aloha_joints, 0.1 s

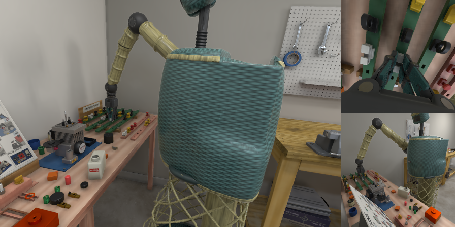R joints 130 0 -6 102 9 -28 66, 746 -278 65, 1 -1 -100, -98 -21 0, 15. Torso joints 651. Base. Camera -151 749 529, 36 -88 -29, -91 -40 7
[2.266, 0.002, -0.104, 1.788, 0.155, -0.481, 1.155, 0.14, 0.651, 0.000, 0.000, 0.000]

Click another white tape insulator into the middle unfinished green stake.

[2.268, 0.001, -0.103, 1.789, 0.156, -0.481, 1.155, 0.05, 0.651, 0.000, 0.000, 0.000]
